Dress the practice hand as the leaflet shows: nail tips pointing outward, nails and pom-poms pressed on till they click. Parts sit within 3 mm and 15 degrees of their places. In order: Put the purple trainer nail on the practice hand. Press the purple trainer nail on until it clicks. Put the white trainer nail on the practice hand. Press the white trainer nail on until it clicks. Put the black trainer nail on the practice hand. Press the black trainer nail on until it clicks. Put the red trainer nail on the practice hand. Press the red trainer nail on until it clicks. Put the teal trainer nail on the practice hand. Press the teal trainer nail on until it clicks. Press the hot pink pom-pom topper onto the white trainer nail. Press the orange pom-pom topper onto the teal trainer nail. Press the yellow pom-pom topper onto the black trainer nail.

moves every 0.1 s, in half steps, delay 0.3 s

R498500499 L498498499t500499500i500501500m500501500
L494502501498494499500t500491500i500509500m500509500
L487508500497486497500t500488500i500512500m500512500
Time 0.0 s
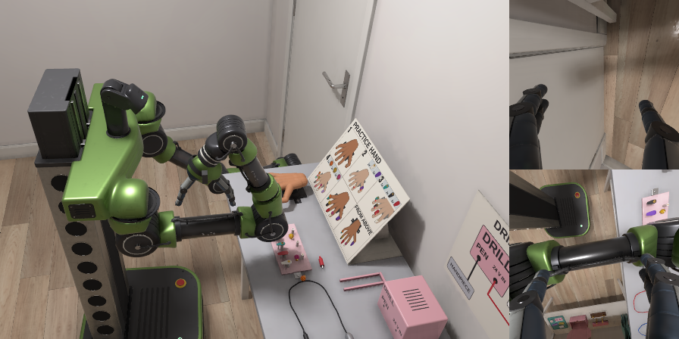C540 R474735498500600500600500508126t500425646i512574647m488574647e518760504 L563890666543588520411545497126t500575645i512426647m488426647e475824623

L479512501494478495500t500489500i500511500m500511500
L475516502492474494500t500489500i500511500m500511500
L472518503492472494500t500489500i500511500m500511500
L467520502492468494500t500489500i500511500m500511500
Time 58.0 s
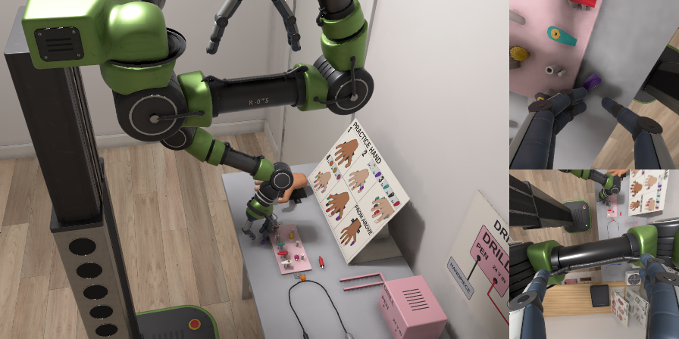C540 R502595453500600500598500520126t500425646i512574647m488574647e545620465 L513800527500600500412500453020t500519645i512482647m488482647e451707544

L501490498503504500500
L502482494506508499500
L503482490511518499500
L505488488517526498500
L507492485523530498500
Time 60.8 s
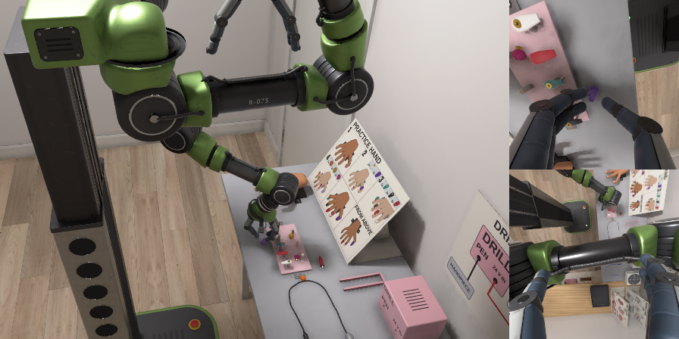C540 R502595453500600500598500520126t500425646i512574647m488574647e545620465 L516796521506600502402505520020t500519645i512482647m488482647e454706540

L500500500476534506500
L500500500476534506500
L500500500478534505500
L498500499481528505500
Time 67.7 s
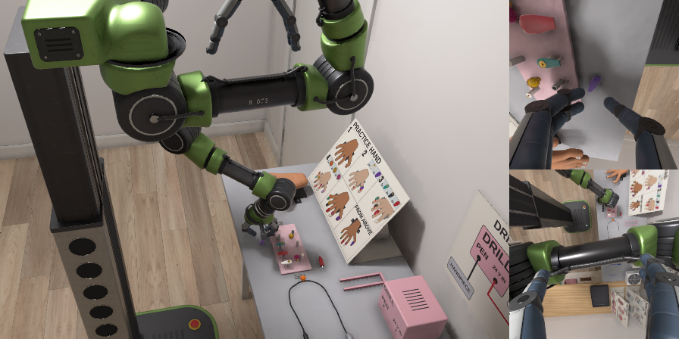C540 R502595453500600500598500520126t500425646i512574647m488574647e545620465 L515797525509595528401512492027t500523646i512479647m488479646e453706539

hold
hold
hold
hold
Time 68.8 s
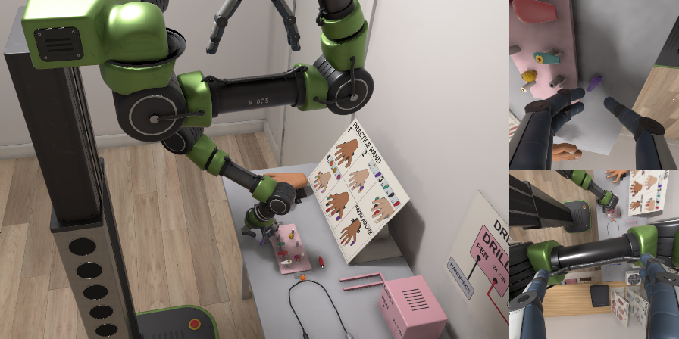C540 R502595453500600500598500520126t500425646i512574647m488574647e545620465 L515799526508594534402514485027t500523646i512479647m488479646e455705537

L495506503
L491502508
L487502510
L483502512
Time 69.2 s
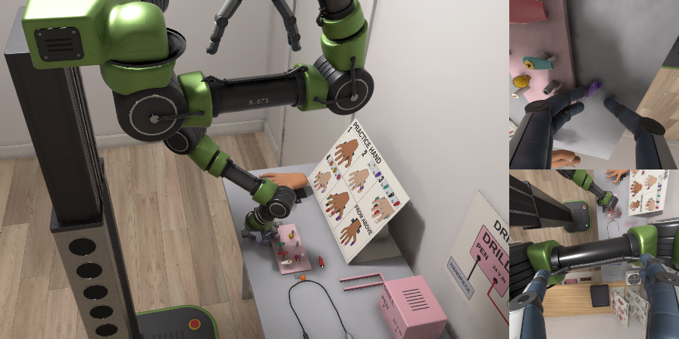C540 R502595453500600500598500520126t500425646i512574647m488574647e545620465 L515802526508594534402514485026t500522645i512479647m488479646e457705537

L480502509
L478502508t500503500
L478502505t500503501
L476500504t500504501
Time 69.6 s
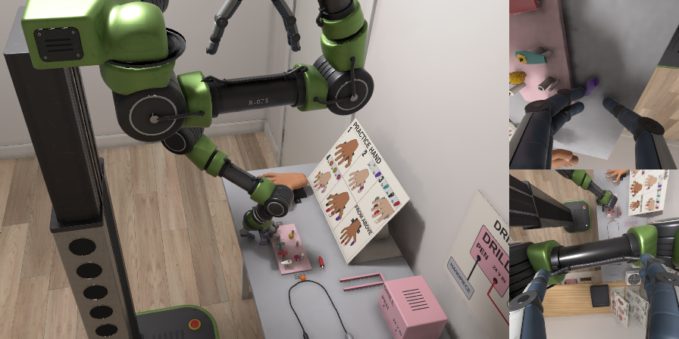C540 R502595453500600500598500520126t500425646i512574647m488574647e545620465 L513802527508594534402514485025t500521645i512478647m488479646e455705538

L476500501
L480500499t500504501
hold
L494498501
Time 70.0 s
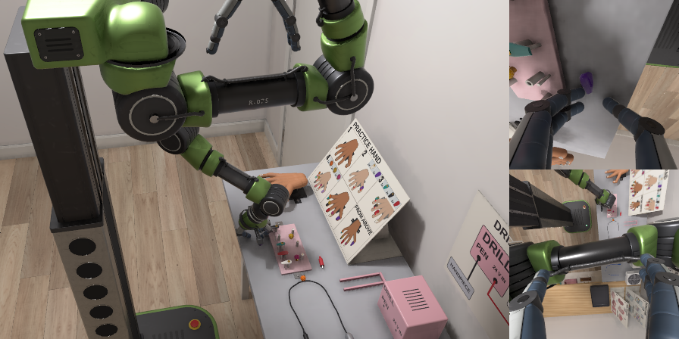C540 R502595453500600500598500520126t500425646i512574647m488574647e545620465 L510802528508594534402514485025t500521645i512478647m488479646e452706539

L502490501t500503501
L506482502t500503501
L506474502t500500501
L504472501t500498500
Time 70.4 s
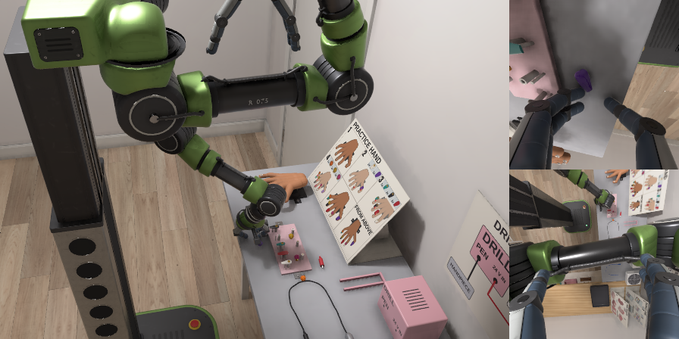C540 R502595453500600500598500520126t500425646i512574647m488574647e545620465 L508802528508594534402514485027t500523645i512478647m488479646e450707539

L502478501
L502488501
Lt500499499
hold
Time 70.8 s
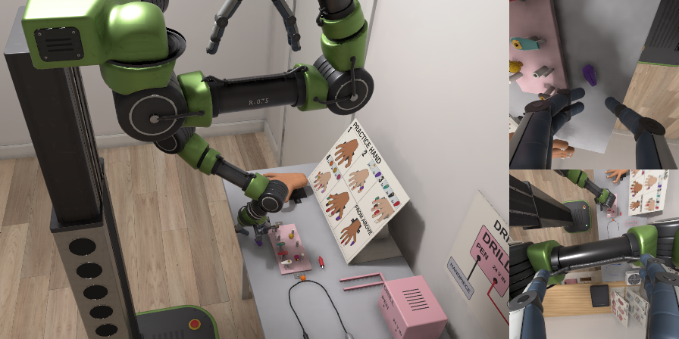C540 R502595453500600500598500520126t500425646i512574647m488574647e545620465 L510797528508594534402514485028t500523646i512478647m488479646e448707540

hold
hold
hold
L496500502495506503500t500498500i500502500m500501500
L495500503489512507500t500489496i500509497m500508497
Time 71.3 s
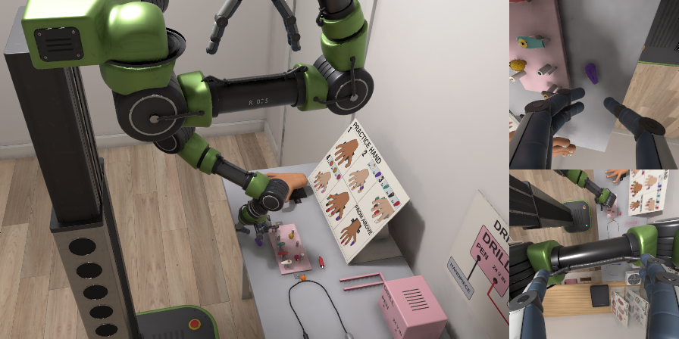C540 R502595453500600500598500520126t500425646i512574647m488574647e545620465 L510797528508594534402514485026t500522645i512478647m488479646e448707540

L493500505482518509500t500497499i500502499m500502499
L493502505478522511500t500489496i500509497m500510497
L492502506475524511500t500503503i500498502m500499502
L492504506473526511500t500497500i500503500m500502500
L489502507473526511500t500506503i500496502m500496502
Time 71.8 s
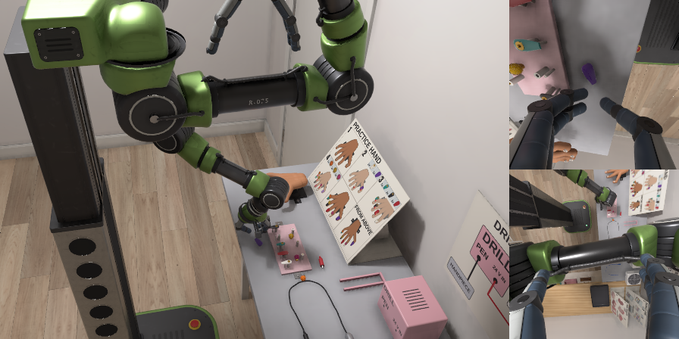C540 R502595453500600500598500520126t500425646i512574647m488574647e545620465 L509797528507596528401510490015t500516643i512484645m488483645e448707541

L491502505475524511500t500504501
L493502505480520509500
L496504505484516507500
L496508502
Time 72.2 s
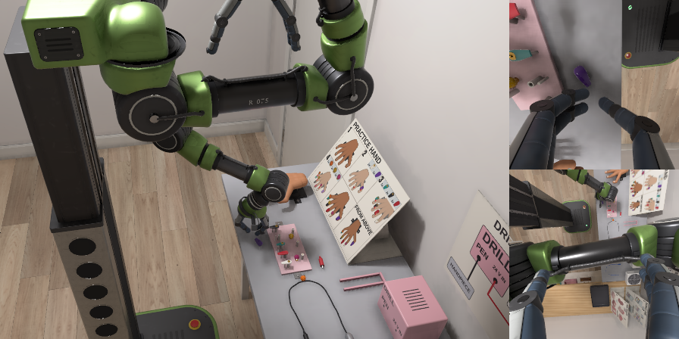C540 R502595453500600500598500520126t500425646i512574647m488574647e545620465 L508798529504599511400503505013t500515644i512485646m488485645e447707542

L497512500
L497512500
L497510500
L498506499
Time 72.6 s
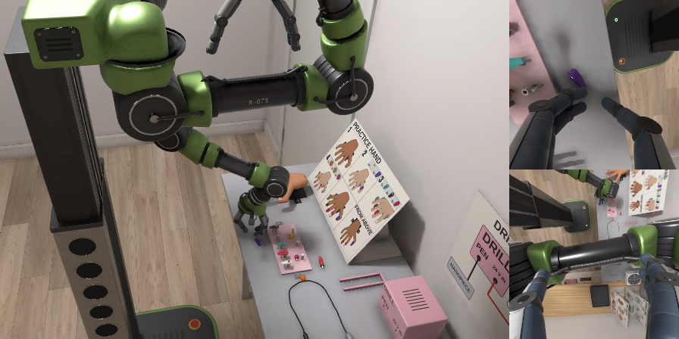C540 R502595453500600500598500520126t500425646i512574647m488574647e545620465 L507799529500600500401499515020t500519645i512482647m488482646e448707543

L500504500
hold
L499502502
L500502500
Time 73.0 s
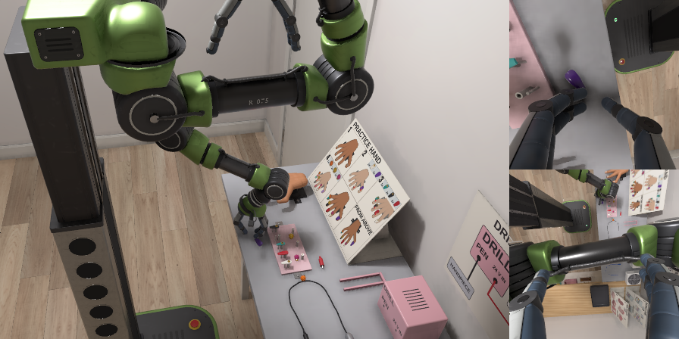C540 R502595453500600500598500520126t500425646i512574647m488574647e545620465 L507801529499600500401499515020t500519645i512482647m488482646e449707543

L500504500
hold
L500502500
hold
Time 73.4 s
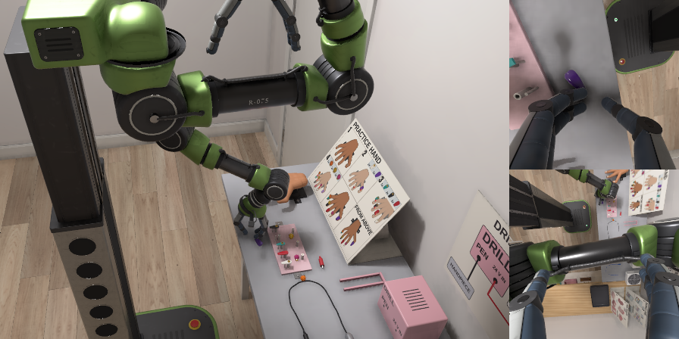C540 R502595453500600500598500520126t500425646i512574647m488574647e545620465 L507801530499600500401499515020t500519645i512482647m488482646e449707543

hold
L497498500
L497496500
L497490500
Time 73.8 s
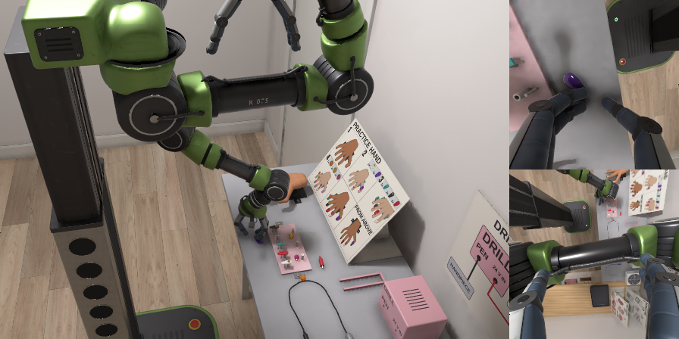C540 R502595453500600500598500520126t500425646i512574647m488574647e545620465 L508802529499600500401499515020t500519645i512482647m488482646e450707542

L497484500
hold
L497492500
hold
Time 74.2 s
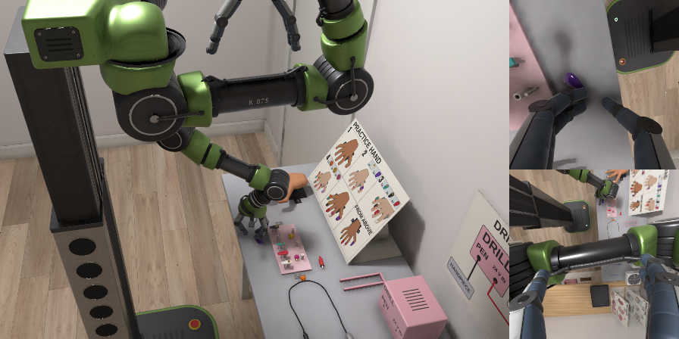C540 R502595453500600500598500520126t500425646i512574647m488574647e545620465 L508801530499600500401499515020t500519645i512482647m488482646e449707543

hold
hold
L501488498497498497500
L503480497491498495500
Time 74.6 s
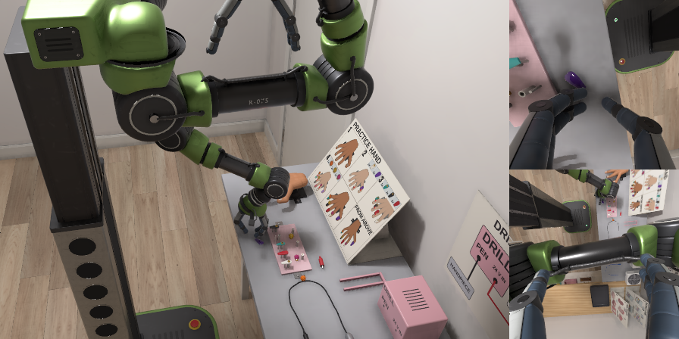C540 R502595453500600500598500520126t500425646i512574647m488574647e545620465 L507800530499600500401499515020t500519645i512482647m488482646e448707543

L501482496481494492500
L501490496473490488500
L504496495466486485500
L505498494464486483500
L506498492463484482500
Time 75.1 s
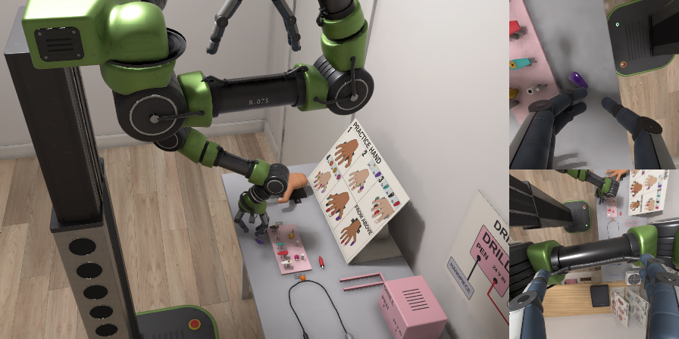C540 R502595453500600500598500520126t500425646i512574647m488574647e545620465 L508797529502600495401502513020t500519645i512482647m488482646e446708544

L505500491463484482500
L505500491463486482500
L505502491463486482500
L506500492463486482500
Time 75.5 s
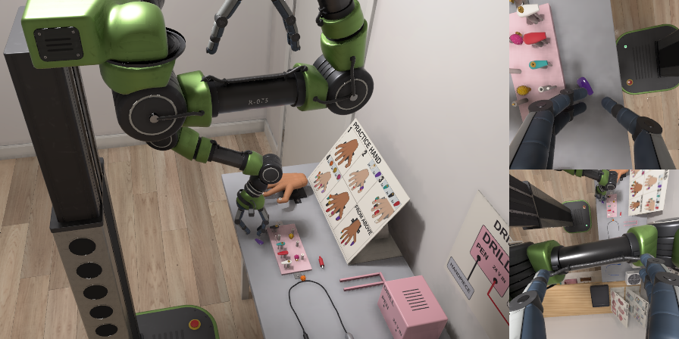C540 R502595453500600500598500520126t500425646i512574647m488574647e545620465 L509797527512596475401514503020t500519645i512482647m488482646e440708546

L504502493463484482500
L505502491463484482500
L505502491463484482500
L505502491463486482500
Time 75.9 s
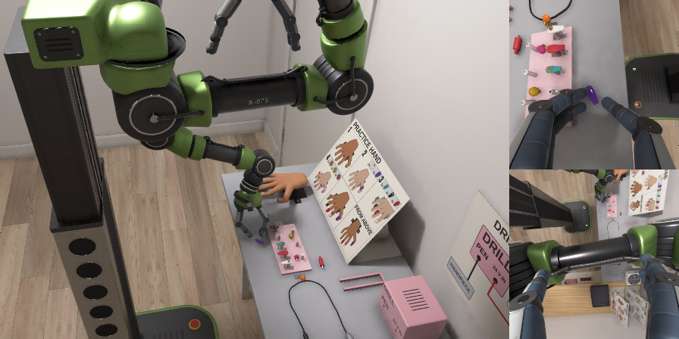C540 R502595453500600500598500520126t500425646i512574647m488574647e545620465 L511797525525586456403523490020t500519645i512482647m488482646e435708546

L505502491463486482500
L505502491463486482500
L505502491466486482500
L504502493469486484500
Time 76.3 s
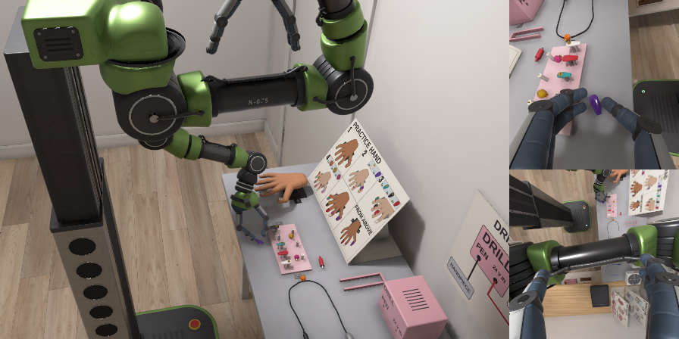C540 R502595453500600500598500520126t500425646i512574647m488574647e545620465 L512797523539571441408530475020t500519645i512482647m488482646e434708546

L502502494476490488500
L503500497485494493500
hold
hold
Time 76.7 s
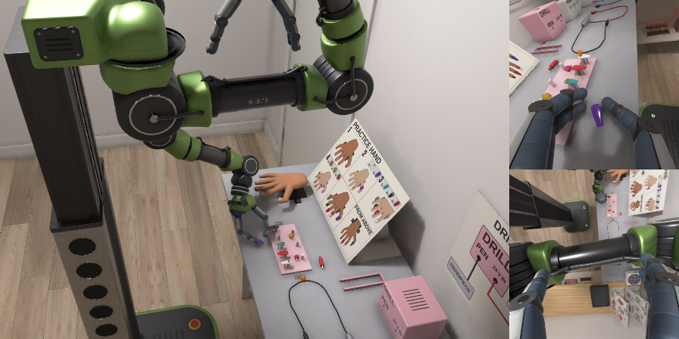C540 R502595453500600500598500520126t500425646i512574647m488574647e545620465 L514797522551552431414532461020t500519645i512482647m488482646e436708547

hold
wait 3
L497506500500500497500
L497514500498500496500
L498518499
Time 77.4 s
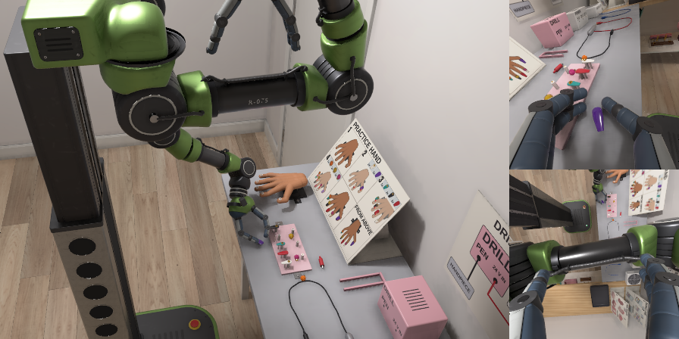C540 R502595453500600500598500520126t500425646i512574647m488574647e545620465 L515797521554546429416532456020t500519645i512482647m488482646e438708548

L498520499
L498518499
L498516499
L497512500
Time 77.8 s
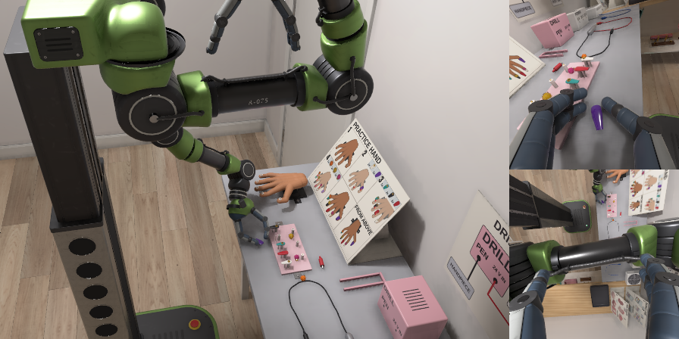C540 R502595453500600500598500520126t500425646i512574647m488574647e545620465 L514800521555544429416533456020t500519645i512482647m488482646e440708549

L497508500
hold
L500504500
L500504500
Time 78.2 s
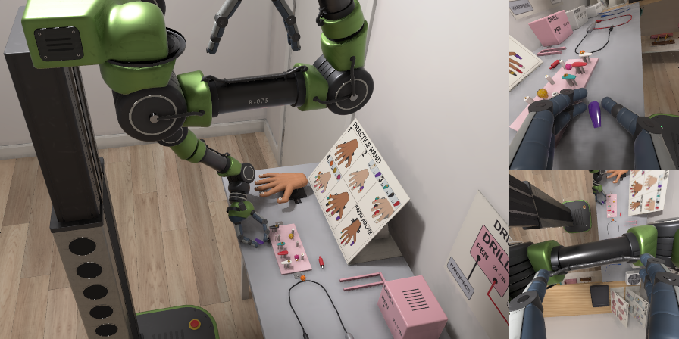C540 R502595453500600500598500520126t500425646i512574647m488574647e545620465 L514802521555544429416533456019t500519645i512482647m488482646e443708550

Lt500497501i500504500m500504500
Li500505500m500505500
Lt500496501i500505500
Lt500496500i500505500m500505500
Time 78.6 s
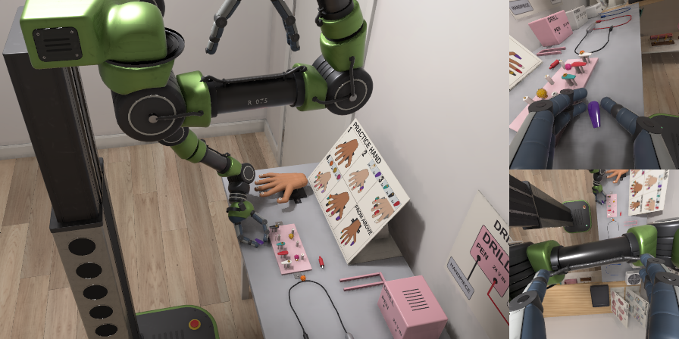C540 R502595453500600500598500520126t500425646i512574647m488574647e545620465 L514802521555544429416533456018t500517645i512482647m488483646e444708550

Lt500501500i500505500m500500499
Li500505500
Li500505500m500500499
L497502500i500505500
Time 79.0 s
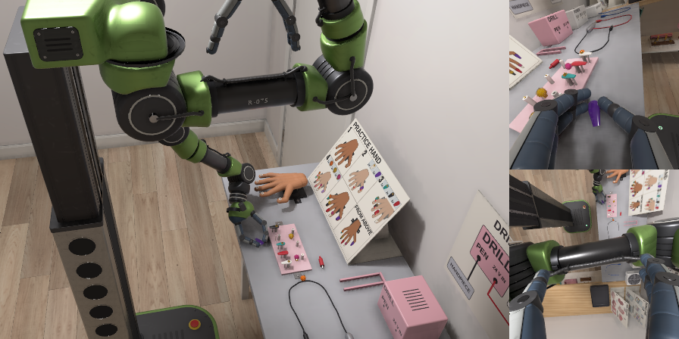C540 R502595453500600500598500520126t500425646i512574647m488574647e545620465 L514803521555544429416533456010t500514646i512488647m488485647e445708550

Lt500499500i500501499
Lt500498500i500500499m500502500
Li500500499
Lm500503499
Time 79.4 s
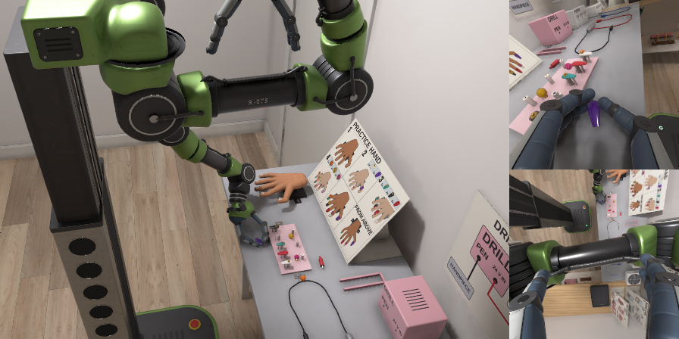C540 R502595453500600500598500520126t500425646i512574647m488574647e545620465 L515803521555544429416533456008t500514645i512493647m488484646e445708550

hold
Lm500504499
hold
hold
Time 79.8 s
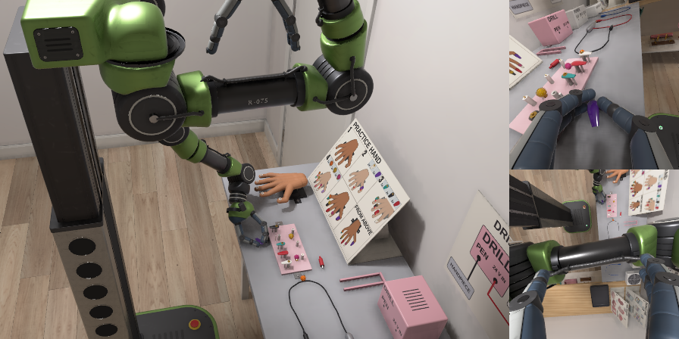C540 R502595453500600500598500520126t500425646i512574647m488574647e545620465 L514803521555544429416533456007t500513645i512493646m488484647e445708550

L498500499
L498498499
L498496499
L497492500
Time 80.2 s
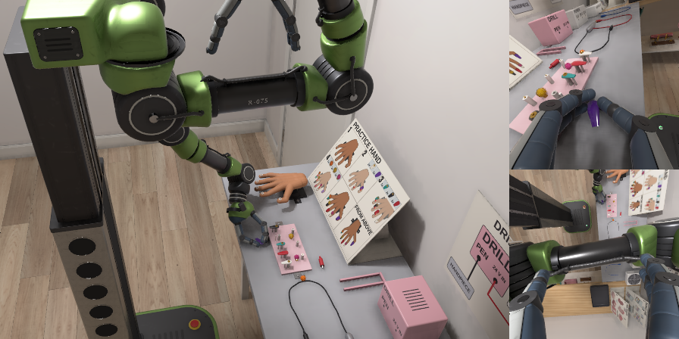C540 R502595453500600500598500520126t500425646i512574647m488574647e545620465 L514803521555544429416533456007t500513645i512493646m488484647e445708550

L497488500
L497486500
L498488499
hold
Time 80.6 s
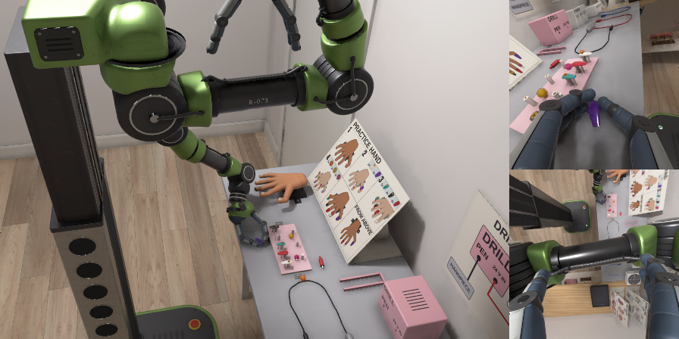C540 R502595453500600500598500520126t500425646i512574647m488574647e545620465 L514802521555544429416533456007t500513645i512493646m488485647e444708550

hold
hold
hold
hold
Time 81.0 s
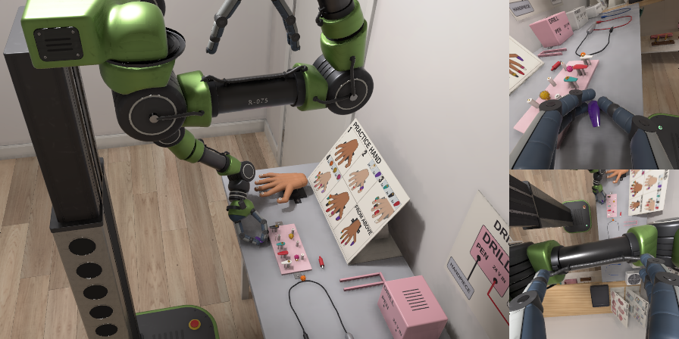C540 R502595453500600500598500520126t500425646i512574647m488574647e545620465 L514800521555544429416533456007t500513645i512493646m488485647e441708549

hold
L497484503502488501500
L495466506503476503500
L492452509503466505500
L492444509505460507500
L494446513505458507500
